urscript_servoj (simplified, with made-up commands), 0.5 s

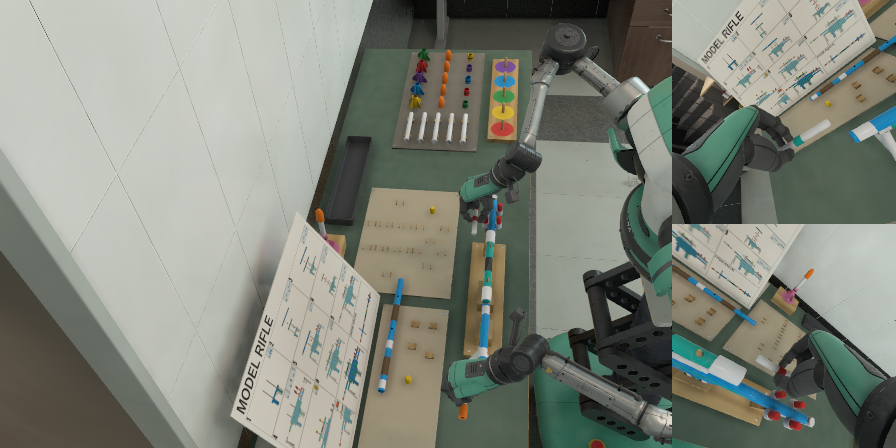R joints 125 52 -116 132 -116 74 -88, 442 -131 961, -4 1 -100, 99 -13 -4, 3, tips 15 35 124, 15 60 125, 7 45 63, -10 43 56, -21 41 53. L joints 65 88 -60 122 66 -56 34, 483 334 944, 2 2 -100, -99 10 -2, 7, tips 16 -37 124, 24 -59 125, 6 -59 125, -10 -40 61, -20 -38 56. Torso joints 237. Base. Camera 540 981 2188, 15 -66 -74, -99 -9 -12
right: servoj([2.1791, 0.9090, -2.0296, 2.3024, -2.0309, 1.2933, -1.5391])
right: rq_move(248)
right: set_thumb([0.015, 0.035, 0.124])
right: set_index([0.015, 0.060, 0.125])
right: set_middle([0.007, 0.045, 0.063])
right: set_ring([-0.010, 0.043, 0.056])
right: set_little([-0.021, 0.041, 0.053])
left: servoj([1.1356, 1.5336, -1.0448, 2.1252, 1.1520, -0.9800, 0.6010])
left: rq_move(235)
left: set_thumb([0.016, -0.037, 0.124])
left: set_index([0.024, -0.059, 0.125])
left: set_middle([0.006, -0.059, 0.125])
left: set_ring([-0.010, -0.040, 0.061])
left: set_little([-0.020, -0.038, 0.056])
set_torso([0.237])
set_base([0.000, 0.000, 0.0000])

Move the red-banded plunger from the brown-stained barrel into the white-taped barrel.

right: servoj([2.1992, 0.9615, -2.0445, 2.4249, -2.0329, 1.3393, -1.4893])
right: rq_move(255)
right: set_thumb([0.016, 0.046, 0.120])
right: set_index([0.017, 0.049, 0.122])
right: set_middle([0.006, 0.045, 0.063])
right: set_little([-0.021, 0.041, 0.054])
left: servoj([1.0986, 1.6411, -1.0734, 2.2168, 1.1593, -0.9058, 0.6190])
left: rq_move(255)
left: set_thumb([0.017, -0.048, 0.121])
left: set_index([0.023, -0.054, 0.123])
left: set_middle([0.005, -0.054, 0.122])
left: set_little([-0.020, -0.039, 0.056])
set_torso([0.239])
set_base([0.000, 0.000, 0.0002])
